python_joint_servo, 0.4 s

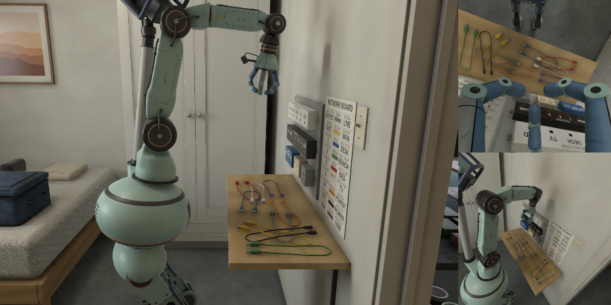R joints 5 -3 90 6 93 -68, 357 -7 1264, -13 10 -99, 45 89 3, 28, tips 0 -22 133, 19 11 133, -19 11 133. Torso joints 285. Base. Camera -144 -1226 1344, 29 93 -23, 96 -30 1
arm.servo_j([0.087, -0.049, 1.574, 0.097, 1.630, -1.189])
arm.gripper.move(0.028)
arm.move_thumb(0.000, -0.022, 0.133)
arm.move_index(0.019, 0.011, 0.133)
arm.move_middle(-0.019, 0.011, 0.133)
torso.move(0.285)
base.move(0.000, 0.000, 0.000)

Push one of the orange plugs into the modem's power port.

arm.servo_j([0.151, 0.059, 1.696, 0.214, 1.508, -0.800])
